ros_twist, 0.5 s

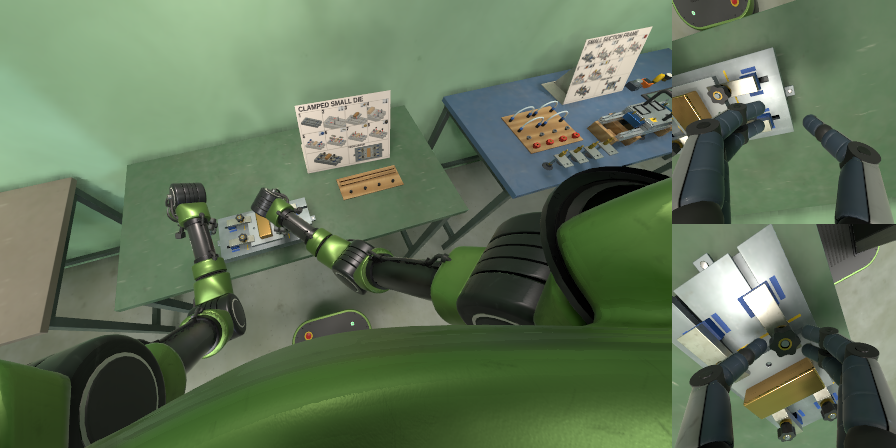R 541 77 96, -13 4 -99, -92 36 14, 38, tips 0 -28 145, 12 27 147, -12 27 147. L 558 353 171, 0 -1 -100, 29 96 -1, 41, tips 0 30 145, 12 -29 146, -12 -29 147. Base. Camera 94 -14 957, 42 -11 -90, -25 -97 0

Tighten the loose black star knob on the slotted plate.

right_twist: {linear: {x: -0.001, y: 0.001, z: -0.001}, angular: {x: 0.01, y: 0.00, z: 0.35}}
right_gripper: {position: 0.022}
right_thumb: {thumb_x: 0.000, thumb_y: 0.015, thumb_z: 0.000}
right_index: {index_x: 0.000, index_y: -0.020, index_z: 0.000}
right_middle: {middle_x: 0.000, middle_y: -0.018, middle_z: 0.000}
left_twist: {linear: {x: 0.000, y: 0.000, z: 0.000}, angular: {x: 0.00, y: 0.00, z: 0.00}}
left_gripper: {position: 0.042}
left_thumb: {thumb_x: 0.000, thumb_y: 0.000, thumb_z: 0.000}
left_index: {index_x: 0.000, index_y: 0.000, index_z: 0.000}
left_middle: {middle_x: 0.000, middle_y: 0.000, middle_z: 0.000}
cmd_vel: {linear: {x: 0.000, y: 0.000}, angular: {z: 0.000}}
